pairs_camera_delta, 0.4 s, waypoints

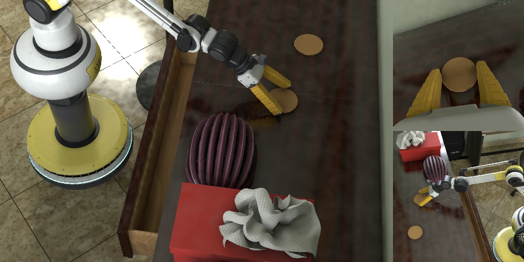R 265 -97 1797, 73 57 39, -30 77 -56, 88. Camera 2367, -1 -59 -81

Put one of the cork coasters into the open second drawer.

position x=-1 y=-15 z=-20 rotation rx=-0.3 ry=+0.0 rz=+0.0 grip=-6
